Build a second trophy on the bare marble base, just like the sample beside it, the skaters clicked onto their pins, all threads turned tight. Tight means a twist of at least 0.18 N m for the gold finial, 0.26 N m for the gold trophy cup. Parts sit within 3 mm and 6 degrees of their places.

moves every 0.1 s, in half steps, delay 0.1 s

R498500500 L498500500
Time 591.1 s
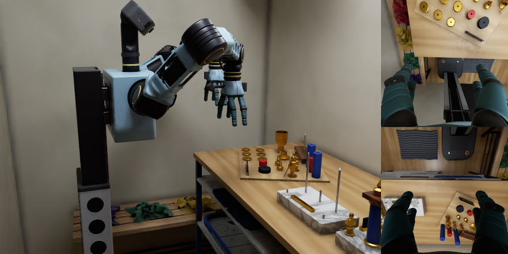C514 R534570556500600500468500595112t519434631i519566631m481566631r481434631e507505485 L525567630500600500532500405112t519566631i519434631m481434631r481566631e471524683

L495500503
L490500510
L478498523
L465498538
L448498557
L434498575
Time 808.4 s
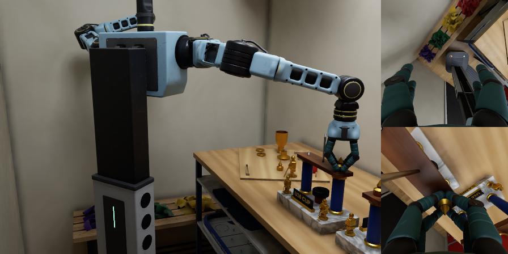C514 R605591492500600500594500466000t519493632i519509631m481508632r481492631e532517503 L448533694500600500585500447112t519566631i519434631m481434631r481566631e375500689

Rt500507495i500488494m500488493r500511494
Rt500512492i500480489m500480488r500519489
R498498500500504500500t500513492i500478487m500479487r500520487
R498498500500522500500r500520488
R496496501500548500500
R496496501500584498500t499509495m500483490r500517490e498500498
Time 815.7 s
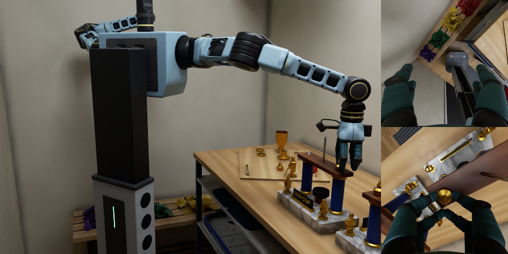C514 R609592491500600500523500597019t517482630i519518631m481505626r481495626e538512505 L448533694500600500585500447112t519566631i519434631m481434631r481566631e375499688

Rt499500500i500500501m500500501r500500501
Rt500498500i500502500m500502500r500498500
Rt500496500i500504500m500504500r500496500
Rt501494500i500506499m500511501r500489501
Rt501493500i500507499m500514502r500487502
Rt501496500i500505500m500514503r500487503
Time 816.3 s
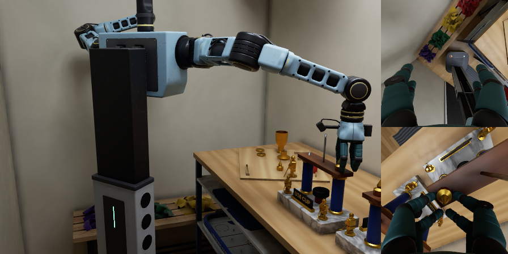C514 R610592491500600500524500597032t517475631i519524631m481514628r481486628e538512505 L448533694500600500585500447112t519566631i519434631m481434631r481566631e375499688

Rt501500500i500501500r500490502
R498490500m500506502r500494502
R498476502500498500500r500496501
R502450508500488500500e493484497
R506422519500474500500m500502500e487478497
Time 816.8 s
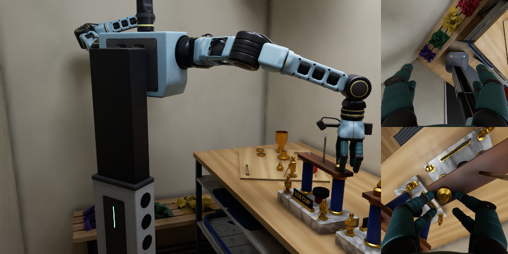C514 R610589492500600500523500597034t518475630i519525631m481524631r481476631e538511505 L448533694500600500585500447112t519566631i519434631m481434631r481566631e375499688

R511414534500450500500t500504500i500496500m500495500r500504500
R519426551500426500500m500495500
R522452569500404500500i500496500
R525474581500388500500t500500501i500499500m500499500r500501500e518500509
R522490589500380500500t500507499i500488497m500489497r500511497e522506510
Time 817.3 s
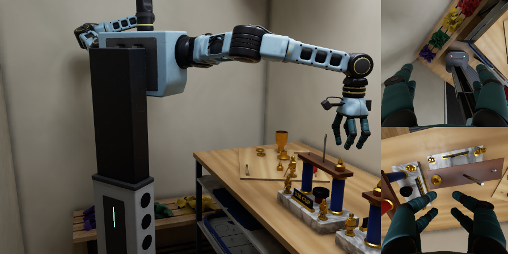C514 R614576502500600500471501596026t518479631i519521631m481520631r481480631e538507506 L448533694500600500585500447112t519566631i519434631m481434631r481566631e375499688

R516496591500376500500t500502500i500498500m500499500r500501500e518508509
R509498594500374500500t500510497i500486496m500485495r500514496e518506509
R501498594502374500500t500499501i500503502m500504502r500497502e516506507
R491498596502374500500t500498501e509504504
R481498598500374500500m500508502e509502504
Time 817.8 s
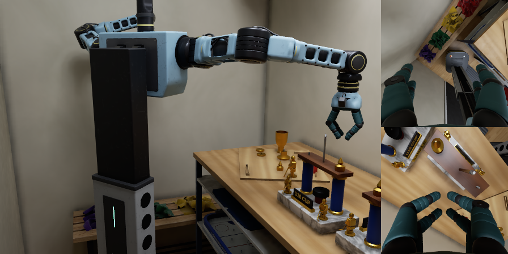C514 R616575522500600500407500537016t518483631i519515630m481514630r481485630e542508507 L448533694500600500585500447112t519566631i519434631m481434631r481566631e375499688

R473498599500374500500i500504501m500505501r500496501e502500502
R465498601500374500500e502502502
R460498602502376502500e502502502
R454498603500376502500e509504504
R452498604500376502500e511502506
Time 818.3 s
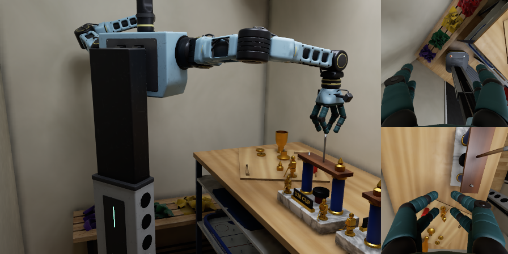C514 R611575541500600500410500457022t518481631i519519631m481519631r481481631e542508508 L448533694500600500585500447112t519566631i519434631m481434631r481566631e375499688

R450498606500374500500e516502509
R448504606502374500500e518504511
R450510606502374500500e528504519
R452528606502374502500e538508525
R456556603500376502500e550508537
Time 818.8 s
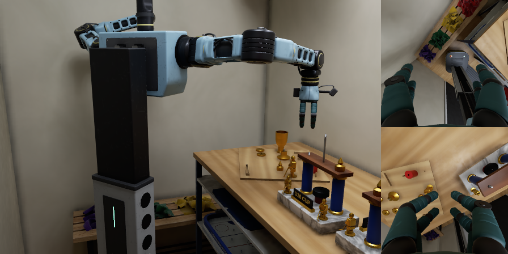C514 R600577565501600499487499401022t518481631i519519631m481519631r481481631e548509511 L448533694500600500585500447112t519566631i519434631m481434631r481566631e375499688

R458584603500376502500e561516547
R461604600500376502500
R467614601502374500500
R471618598502376500500
R474618591502384500500
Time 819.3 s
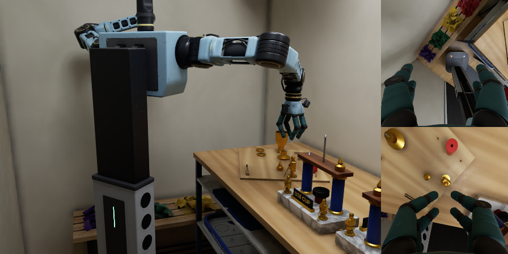C514 R593598587500600499570499428022t518481631i519519631m481519631r481481631e562513524 L448533694500600500585500447112t519566631i519434631m481434631r481566631e375499688

R478616580502396500500
R484600562502418500500
R489576545502442500500
R493548526502464500500
R496524511
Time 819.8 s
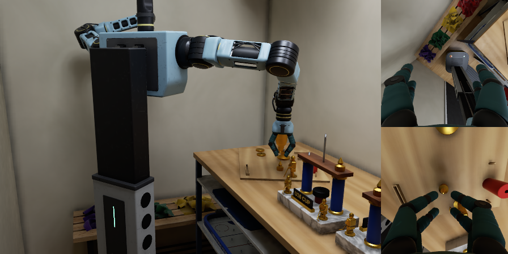C514 R590616599500600499597500475022t518481631i519519631m481519631r481481631e570519537 L448533695500600500585500447112t519566631i519434631m481434631r481566631e375499688

hold
hold
hold
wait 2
R500512500
R500526500
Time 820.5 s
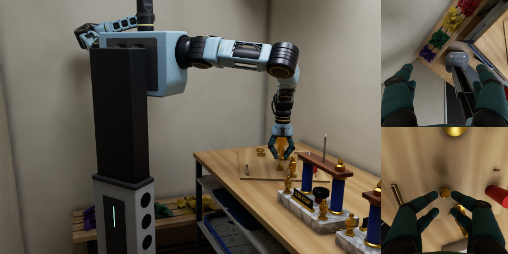C514 R590618600500600500598500480022t518481631i519519631m481519631r481481631e571520540 L448533694500600500585500447112t519566631i519434631m481434631r481566631e375499688

R498546500
R498560498
R498558498
R500548498
R500528498
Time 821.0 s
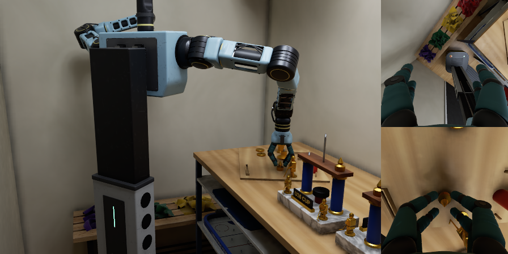C514 R590628600500600500598500480022t518481631i519519631m481519631r481481631e573524545 L448533694500600500585500447112t519566631i519434631m481434631r481566631e375499688

hold
hold
Rt500505500i500494500m500495500r500505500
hold
Rt500505500m500495500r500505500
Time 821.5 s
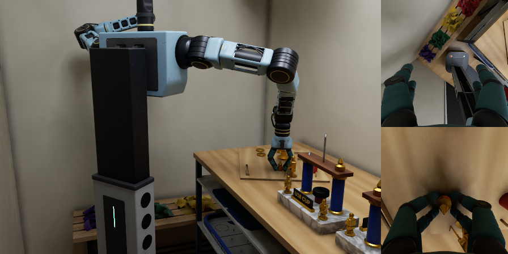C514 R590631600500600500598500480018t518483631i519517631m481517631r481483631e573525546 L448533694500600500585500447112t519566631i519434631m481434631r481566631e375499688

Rt500505500i500494500m500495500r500505500
Rt500505500i500494500m500495500r500505500
Rt500505500i500494500m500495500r500505500
Rt500505500i500494500m500495500r500505500
Rt500505500i500494500m500495500r500505500
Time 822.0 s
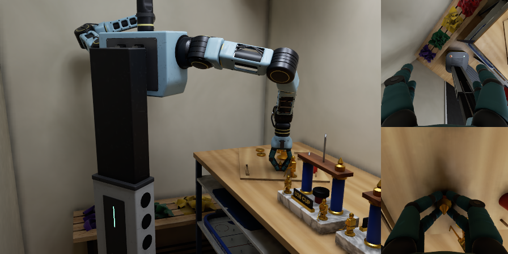C514 R590631600500600500598500480002t518490631i519509631m481510631r481490631e573525546 L448533694500600500585500447112t519566631i519434631m481434631r481566631e375499688

Rt500505500m500495500r500505500
Rt500504499i500494498m500494498r500506498
Rt500510495i500484492m500485493r500515493
Rt500515492i500476487m500478488r500522488
Rt500515492i500477486m500478487r500523487
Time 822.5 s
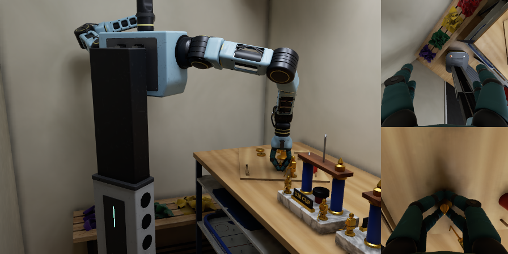C514 R590631600500600500598500480000t519495631i519505631m481506631r481494631e573525546 L448533694500600500585500447112t519566631i519434631m481434631r481566631e375499688

Rr500519488
hold
hold
R498484498
R498466498
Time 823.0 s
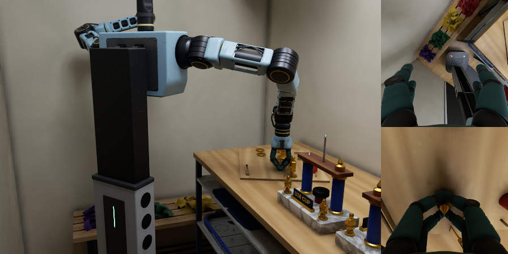C514 R590631600500600500598500480000t520497630i519503631m481503630r481497630e573525546 L448533694500600500585500447112t519566631i519434631m481434631r481566631e375499688

R498436492
R498410482500498500500
R500392459500494500500r500519489
R501384434500490500500
R504382401500486500500e433452391 Le502502502
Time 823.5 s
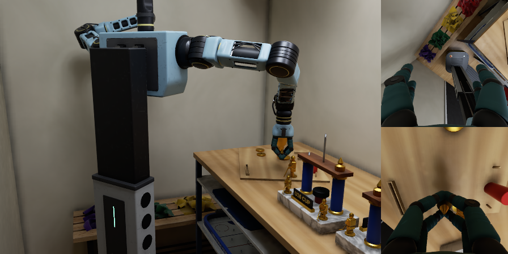C514 R591616597500600500598500481000t520497630i519503631m481503629r481497630e571519538 L448533694500600500585500447112t519566631i519434631m481434631r481566631e375499688

R505382374500482500500e411454381
R505382354500478500500m500482489
R505386342498476500500
R506398338498476500500
R506416338498476502500e386470433
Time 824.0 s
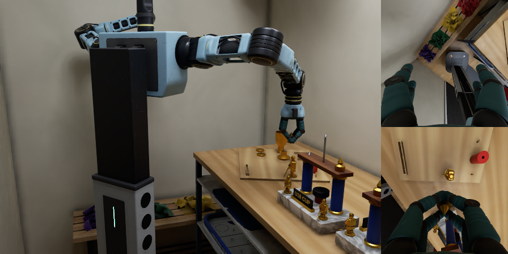C514 R592590567501600501600499497000t520497630i519503631m481502629r481497630e547507511 L448533694500600500585500447112t519566631i519434631m481434631r481566631e375499688

R506446338498476502500e395480448
R506472342498476500500e413492463
R505492356498480500500
R505502376498482500500
R504514409498488500500
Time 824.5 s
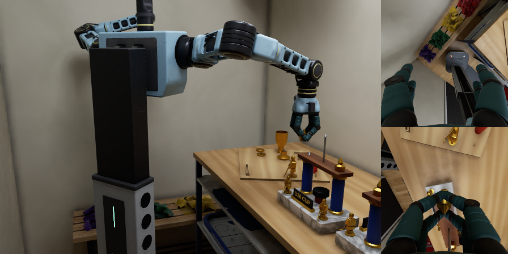C514 R594583536500600501599500512000t520497630i519503631m481502629r481497630e529504502 L448533694500600500585500447112t519566631i519434631m481434631r481566631e375499688

R502520440498492500500
R499518467
hold
hold
hold
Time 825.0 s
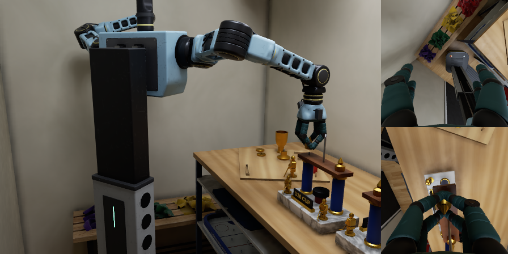C514 R594586528500600500599500516000t520497630i519503631m481502629r481497630e527505502 L448533694500600500585500447112t519566631i519434631m481434631r481566631e375499688

hold
R498504500
R500510502500498500500
R500516502
R500520502
R500518500
R498516498
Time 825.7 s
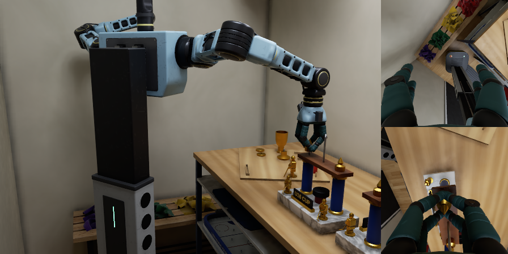C514 R595589528500600500599500517000t520497630i519503631m481502629r481497630e529505502 L448533694500600500585500447112t519566631i519434631m481434631r481566631e375499688

hold
hold
R496500501i500479487
hold
hold
R496500501500524498500e493506497
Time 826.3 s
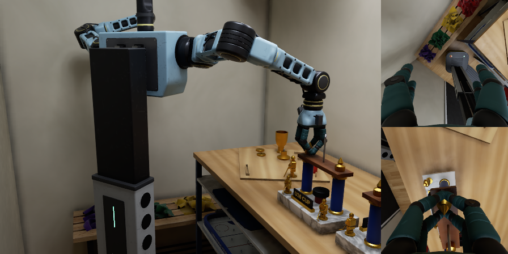C514 R595591528500600500599500517000t520497630i519503631m481502629r481497630e529505502 L448533694500600500585500447112t519566631i519434631m481434631r481566631e375499688

R496500501500552498500
R496500501500592500500
R496500501502622500500e502496502
R496500501502642500500e500498500
R496500501500650500500
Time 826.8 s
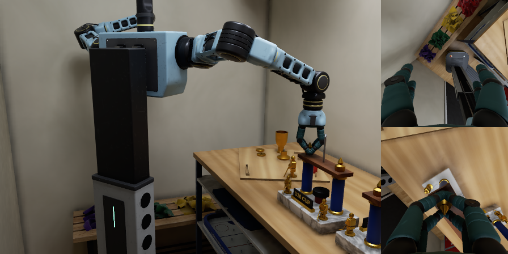C514 R595591528501600500590500456000t520497630i519503631m481503629r481497630e529505502 L448533694500600500585500447112t519566631i519434631m481434631r481566631e375499688

R496500501500652500500e500498500
R496500501500654500500
R496500501500654500500e502496502
R496500501500654500500
R496500501500654500500e502496502
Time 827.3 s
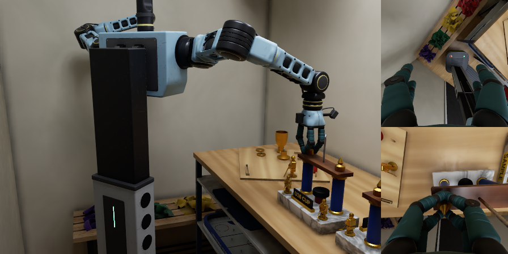C514 R594591528500600500503500400000t520497630i519503631m481503629r481497630e529504503 L448533694500600500585500447112t519566631i519434631m481434631r481566631e375499688

R496500501500654500500
R496500501500654500500e500498500
R496500501500652500500
R496500503500652500500e500498500
R498500502500652500500
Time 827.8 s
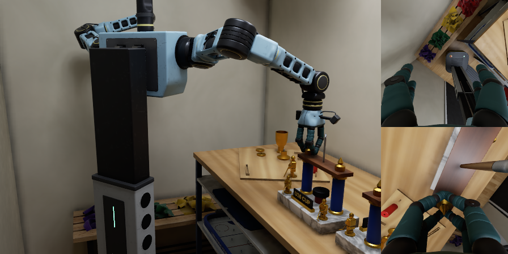C514 R594591528500600499413500451000t520497630i519503631m481503629r481497630e530503503 L448533694500600500585500447112t519566631i519434631m481434631r481566631e375499688

R498500502500652500500e507498503
R498500500500652500500
R498500500500652500500e502496502
R498500500500652500500
R498500500502654500500e502496502
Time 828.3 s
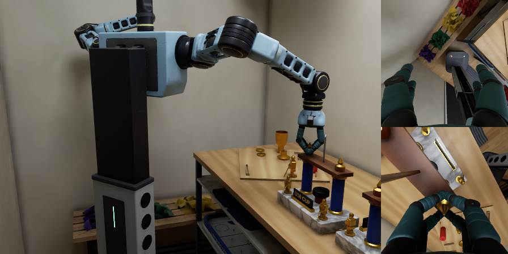C514 R594591528500600499416500555000t520497630i519503631m481503629r481497630e531502504 L448533694500600500585500447112t519566631i519434631m481434631r481566631e375499688

R498500500502654500500
R498500500502652500500e502496502
R498500500500652500500
R498500500500652500500e505496503
R498500500500648500500
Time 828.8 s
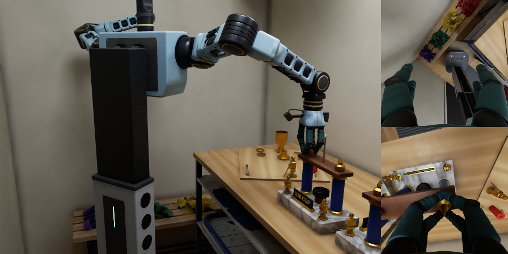C514 R595591528500600500510500600000t520497630i519503631m481503629r481497630e531500504 L448533694500600500585500447112t519566631i519434631m481434631r481566631e375499688

R498500500500628500500
R498502500500600500500t499513493i500479487e502494502
R496502501500562500500t499507496i500486492m500489494r500512493
Rt499496499i500500497m500502499r500499498
Rt499489501i500511500m500512502r500489501
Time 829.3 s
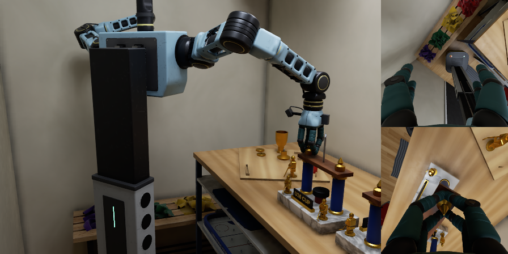C514 R595591528500600500569500572000t520497629i519503630m481503629r481497630e532499504 L448533694500600500585500447112t519566631i519434631m481434631r481566631e375499688

Rt499487502i500514501m500514502r500487502
Rt499488502i500515502m500514502r500486502
Rt499494501i500509501m500508501r500489501
R498498498t500499500i500502500m500502500r500496500
R500498498500496500500i500499500r500501500
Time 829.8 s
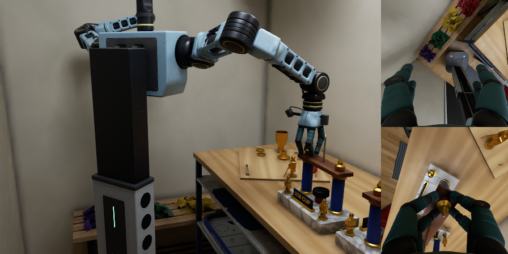C514 R594591529500600500570500572019t518483631i519518631m481517631r481482631e532499504 L448533694500600500585500447112t519566631i519434631m481434631r481566631e375499688

R500498498500476500500i500498500
R500498498500450500500t500501500m500499500
R498498498500410500500e495508497
R498498498500380500500
R498498500500360500500e495514495
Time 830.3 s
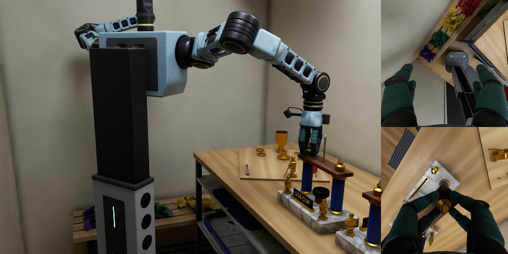C514 R595591528500600500543500590016t519484631i519516631m481516631r481484631e532499504 L448533694500600500585500447112t519566631i519434631m481434631r481566631e375499688

R498498500500352500500
R498500500500348500500e497512496
R498500498500348500500
R498500498500348500500e495510497
R498498498500348498500
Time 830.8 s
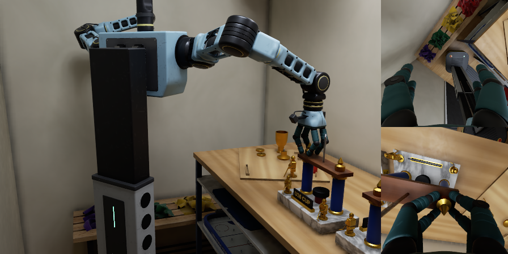C514 R595591528499600500434500575015t519484631i519516631m481516631r481484631e531502504 L448533694500600500585500447112t519566631i519434631m481434631r481566631e375499688

R498498498500348498500e495508497
R496498501500348500500
R496498501500348500500e495508497
R498498500500348500500
R498498498500348500500e495510497
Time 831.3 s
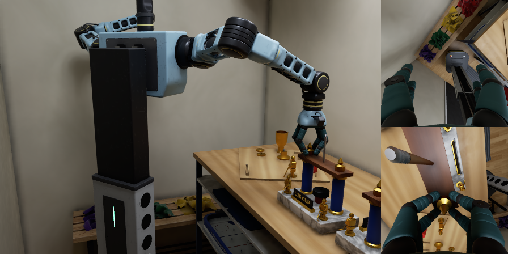C514 R594591529500600500403500476015t519484631i519516631m481516631r481484631e530503503 L448533694500600500585500447112t519566631i519434631m481434631r481566631e375499688

R498498498500348500500
R498498498500348500500e495508497
R498500498500348500500
R498500500500348500500e495508497
R498500500500348500500
